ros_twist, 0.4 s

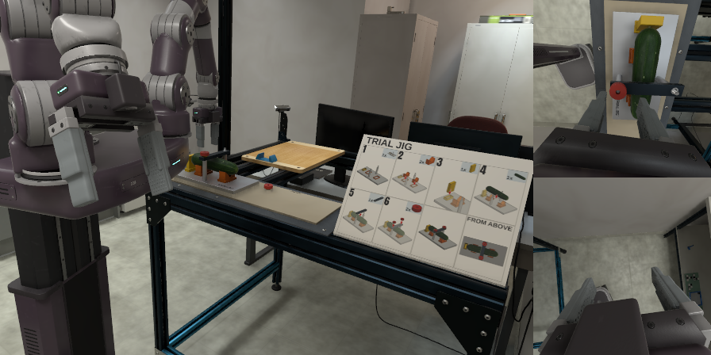R 336 -375 326, 39 -26 -88, -24 -95 18, 94. L 29 512 162, 0 0 -100, 44 90 0, 50. Base. Camera 594 -724 477, -26 92 -31, 96 28 4

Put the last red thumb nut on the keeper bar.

right_twist: {linear: {x: 0.001, y: -0.001, z: 0.000}, angular: {x: 0.00, y: 0.00, z: 0.00}}
right_gripper: {position: 0.094}
left_twist: {linear: {x: 0.139, y: 0.054, z: 0.007}, angular: {x: 0.01, y: -0.01, z: 0.68}}
left_gripper: {position: 0.050}
cmd_vel: {linear: {x: 0.000, y: 0.000}, angular: {z: 0.000}}
